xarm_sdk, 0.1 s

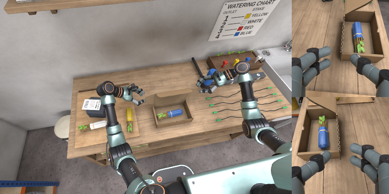R 570 -180 191, 6 76 -64, 100 -5 3, 30, tips 0 -24 145, 12 23 147, -12 23 147. L 574 183 190, 5 -77 -64, -100 -3 -3, 30, tips 0 24 146, 12 -23 146, -12 -23 146. Base. Camera 139 252 922, 50 -10 -86, -20 -98 0
right.set_servo_cartesian([569.7, -180.4, 190.9, 177.3, -50.0, 89.1])
right.set_gripper_position(202)
right.move_thumb(0.0, -23.8, 145.3)
right.move_index(11.5, 23.2, 146.8)
right.move_middle(-11.5, 23.3, 146.7)
left.set_servo_cartesian([573.8, 183.0, 190.2, -176.9, -50.1, -90.5])
left.set_gripper_position(204)
left.move_thumb(0.0, 24.3, 145.7)
left.move_index(11.5, -22.8, 146.1)
left.move_middle(-11.5, -23.3, 146.3)
base.move(0.0, 0.0, 0.0)

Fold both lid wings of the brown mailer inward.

right.set_servo_cartesian([569.3, -174.4, 185.0, 176.8, -49.9, 89.5])
right.set_gripper_position(135)
right.move_thumb(0.0, -18.9, 145.3)
right.move_index(11.5, 18.2, 146.8)
right.move_middle(-11.5, 18.4, 146.7)
left.set_servo_cartesian([572.5, 176.8, 184.8, -176.3, -49.7, -90.9])
left.set_gripper_position(143)
left.move_thumb(0.0, 19.4, 145.7)
left.move_index(11.5, -18.8, 147.0)
left.move_middle(-11.5, -19.3, 147.3)
base.move(0.0, -0.1, 0.0)
